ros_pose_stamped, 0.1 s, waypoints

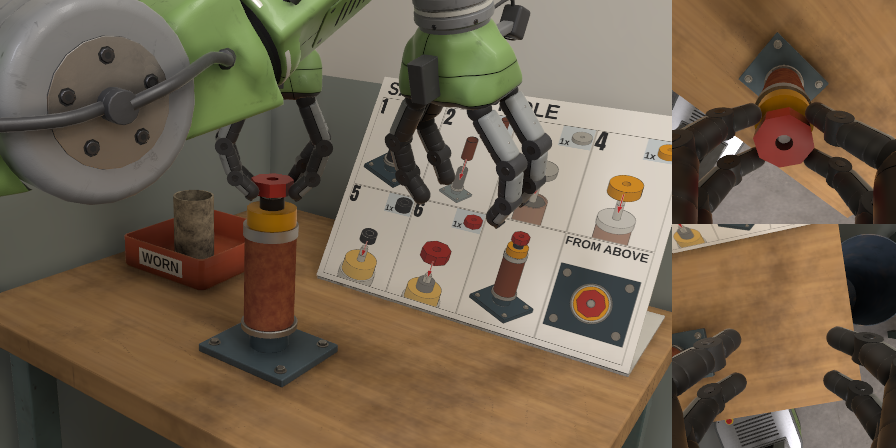R 539 -356 1093, 29 -10 -95, -31 -95 0, 60, tips 19 -38 147, 18 38 146, -18 38 146, -18 -38 146. L 571 -142 1057, 0 0 -100, 53 -85 0, 30, tips 21 22 145, 18 -24 146, -18 -22 146, -18 23 146. Camera -69 -513 1268, 86 40 -32, 43 -90 5
right_pose: {position: {x: 0.5385, y: -0.3560, z: 1.0933}, orientation: {x: 0.975, y: -0.157, z: 0.155, w: 0.024}}
right_gripper: {position: 0.0604}
right_thumb: {thumb_x: 0.0186, thumb_y: -0.0380, thumb_z: 0.1466}
right_index: {index_x: 0.0184, index_y: 0.0385, index_z: 0.1463}
right_middle: {middle_x: -0.0184, middle_y: 0.0385, middle_z: 0.1462}
right_ring: {ring_x: -0.0184, ring_y: -0.0379, ring_z: 0.1460}
left_pose: {position: {x: 0.5712, y: -0.1420, z: 1.0571}, orientation: {x: 0.962, y: 0.274, z: -0.001, w: 0.001}}
left_gripper: {position: 0.0301}
left_thumb: {thumb_x: 0.0207, thumb_y: 0.0221, thumb_z: 0.1452}
left_index: {index_x: 0.0184, index_y: -0.0240, index_z: 0.1459}
left_middle: {middle_x: -0.0184, middle_y: -0.0215, middle_z: 0.1456}
left_ring: {ring_x: -0.0184, ring_y: 0.0234, ring_z: 0.1458}

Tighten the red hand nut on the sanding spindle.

right_pose: {position: {x: 0.5385, y: -0.3560, z: 1.0937}, orientation: {x: 0.976, y: -0.154, z: 0.153, w: 0.027}}
right_gripper: {position: 0.0606}
right_thumb: {thumb_x: 0.0187, thumb_y: -0.0379, thumb_z: 0.1467}
right_middle: {middle_x: -0.0184, middle_y: 0.0383, middle_z: 0.1462}
right_ring: {ring_x: -0.0184, ring_y: -0.0391, ring_z: 0.1460}
left_pose: {position: {x: 0.5714, y: -0.1415, z: 1.0573}, orientation: {x: 0.960, y: 0.281, z: -0.001, w: 0.000}}
left_gripper: {position: 0.0538}
left_thumb: {thumb_x: 0.0191, thumb_y: 0.0354, thumb_z: 0.1456}
left_index: {index_x: 0.0184, index_y: -0.0337, index_z: 0.1458}
left_middle: {middle_x: -0.0184, middle_y: -0.0370, middle_z: 0.1462}
left_ring: {ring_x: -0.0184, ring_y: 0.0329, ring_z: 0.1462}
